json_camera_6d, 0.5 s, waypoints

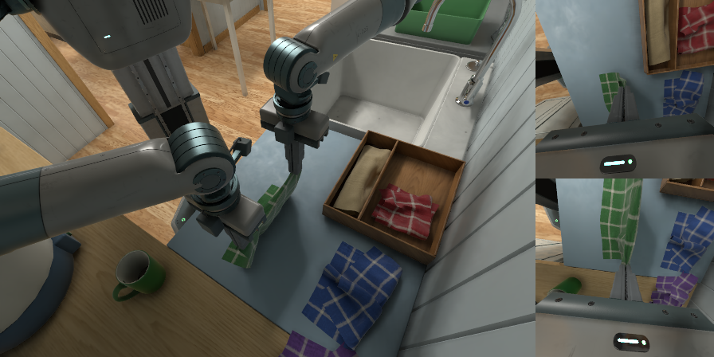R -54 125 539, 11 58 81, 83 40 -40, 2. L 65 -26 631, 11 59 80, 83 39 -40, 2. Base. Camera 669, -11 -58 -81
{"right": {"position": [-0.054, 0.125, 0.539], "rotation": [0.550, -0.714, 0.433, 0.828, 0.397, -0.397], "gripper": 0.002}, "left": {"position": [0.065, -0.026, 0.631], "rotation": [0.551, -0.706, 0.445, 0.828, 0.395, -0.399], "gripper": 0.002}, "base": [0.000, 0.000, 0.000]}

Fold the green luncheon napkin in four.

{"right": {"position": [-0.015, 0.170, 0.560], "rotation": [0.552, -0.711, 0.437, 0.827, 0.398, -0.397], "gripper": 0.004}, "left": {"position": [0.097, 0.011, 0.654], "rotation": [0.550, -0.709, 0.441, 0.828, 0.394, -0.399], "gripper": 0.000}, "base": [0.000, 0.000, 0.000]}
